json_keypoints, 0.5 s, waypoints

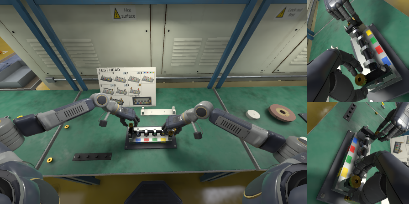R 394 -106 121, 0 -1 -100, 12 99 -1, 32, tips 15 24 125, 23 70 126, 6 70 125, -10 40 64, -21 39 58. L 450 126 122, -1 0 -100, -6 100 0, 32, tips 15 -23 124, 24 -71 125, 6 -70 125, -10 -40 65, -21 -39 59. Base. Camera 112 -1 710, 66 -1 -75, -2 -100 0
{"right": {"points": [394.5, -105.0, 241.5, 391.3, -131.7, 121.7, 397.7, -80.5, 121.2], "thumb": [14.7, 23.7, 124.5], "index": [23.4, 70.3, 125.8], "middle": [6.2, 70.1, 125.4], "ring": [-9.6, 39.5, 63.7], "little": [-21.5, 39.2, 57.7]}, "left": {"points": [450.2, 125.8, 241.5, 448.0, 152.3, 121.6, 451.1, 100.3, 121.4], "thumb": [15.5, -23.1, 123.9], "index": [24.1, -70.7, 124.9], "middle": [5.8, -69.8, 125.2], "ring": [-9.9, -40.1, 64.5], "little": [-21.1, -38.8, 59.1]}, "base": [0.0, 0.0, 0.000]}

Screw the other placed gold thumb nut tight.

{"right": {"points": [394.7, -104.9, 242.1, 406.6, -127.7, 122.1, 382.8, -82.3, 122.1], "thumb": [14.9, 23.7, 124.6], "index": [23.4, 70.2, 125.8], "middle": [6.1, 70.2, 125.3], "ring": [-9.5, 40.6, 65.9], "little": [-21.5, 39.4, 60.0]}, "left": {"points": [448.9, 126.2, 241.4, 432.5, 146.6, 121.5, 464.6, 105.5, 121.4], "thumb": [15.6, -22.9, 124.0], "middle": [5.8, -69.9, 125.2], "ring": [-9.9, -40.1, 66.0], "little": [-20.7, -38.6, 58.9]}}
